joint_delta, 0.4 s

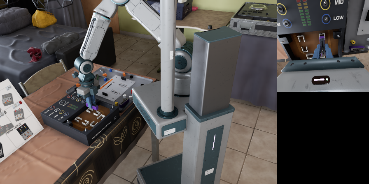R joints -41 43 32 116 -42 33 -112, 239 414 103, 0 0 -100, 56 -83 0, 15. Torso joints 548. Base. Camera -800 527 842, 78 -28 -56, -37 -93 -6

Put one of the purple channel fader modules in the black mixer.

R476532469496471468525485
